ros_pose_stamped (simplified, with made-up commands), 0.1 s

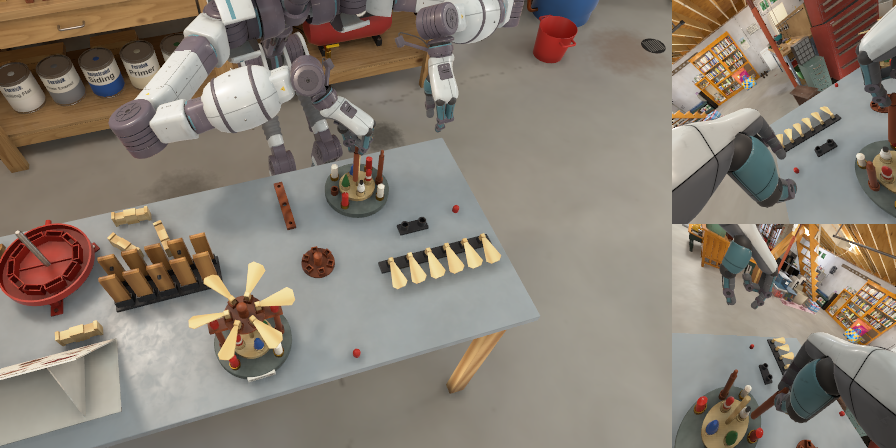R 647 -37 253, 5 5 -100, 79 61 7, 0, tips 22 43 152, 25 69 155, 9 56 79. L 656 194 276, 5 -2 -100, -99 13 -5, 22, tips 21 -28 153, 22 -87 154, 9 -54 93. Base. Camera 1475 -479 1299, -50 23 -83, 42 91 0
right_pose: {position: {x: 0.6471, y: -0.0372, z: 0.2534}, orientation: {x: 0.443, y: 0.896, z: 0.031, w: 0.011}}
right_gripper: {position: 0.0000}
right_thumb: {thumb_x: 0.0218, thumb_y: 0.0431, thumb_z: 0.1523}
right_index: {index_x: 0.0245, index_y: 0.0685, index_z: 0.1551}
right_middle: {middle_x: 0.0089, middle_y: 0.0557, middle_z: 0.0794}
left_pose: {position: {x: 0.6561, y: 0.1940, z: 0.2759}, orientation: {x: -0.658, y: 0.753, z: -0.023, w: 0.015}}
left_gripper: {position: 0.0221}
left_thumb: {thumb_x: 0.0209, thumb_y: -0.0282, thumb_z: 0.1531}
left_index: {index_x: 0.0225, index_y: -0.0872, index_z: 0.1544}
left_middle: {middle_x: 0.0088, middle_y: -0.0542, middle_z: 0.0932}
base: {forward: 0.0000, left: 0.0000, turn_left: 0.000}

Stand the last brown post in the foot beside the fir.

right_pose: {position: {x: 0.6161, y: -0.0661, z: 0.2364}, orientation: {x: 0.442, y: 0.897, z: 0.026, w: 0.006}}
right_gripper: {position: 0.0005}
right_thumb: {thumb_x: 0.0228, thumb_y: 0.0500, thumb_z: 0.1505}
right_index: {index_x: 0.0257, index_y: 0.0585, index_z: 0.1522}
right_middle: {middle_x: 0.0088, middle_y: 0.0556, middle_z: 0.0785}
left_pose: {position: {x: 0.6563, y: 0.1940, z: 0.2758}, orientation: {x: -0.658, y: 0.752, z: -0.023, w: 0.015}}
left_gripper: {position: 0.0219}
left_thumb: {thumb_x: 0.0210, thumb_y: -0.0283, thumb_z: 0.1531}
left_index: {index_x: 0.0225, index_y: -0.0871, index_z: 0.1544}
left_middle: {middle_x: 0.0088, middle_y: -0.0542, middle_z: 0.0933}
base: {forward: 0.0001, left: 0.0000, turn_left: 0.000}
